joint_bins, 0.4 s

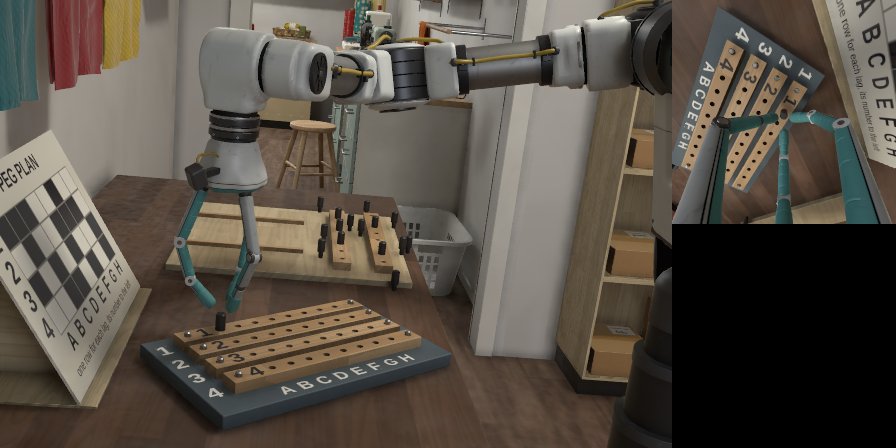R joints 80 11 -81 86 76 -95 124, 610 70 74, 0 0 -100, 64 -77 0, 21, tips 0 -17 200, 14 8 200, -15 9 199. Torso joints 333. Base. Camera 471 1026 453, 1 -96 -27, -100 -3 9

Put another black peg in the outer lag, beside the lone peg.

125 175 131 176 133 126 129 30 128 128 128 128 128 128 128 128 128 128 128 128 128
